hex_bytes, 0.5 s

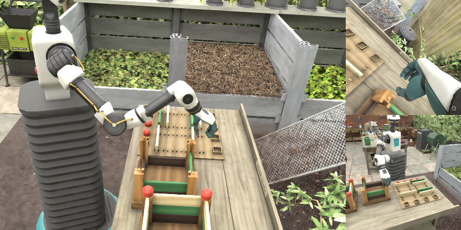R 174 808 1157, -5 100 1, 98 4 17, 28, tips 15 25 124, 21 68 125, 4 69 125, -12 69 122, -28 71 109. Base. Camera 1045, 3 53 85, 100 -5 0

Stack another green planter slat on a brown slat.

8067FB7FB7FC801801B4E800800800800800800800800800800800800800800800877B15806
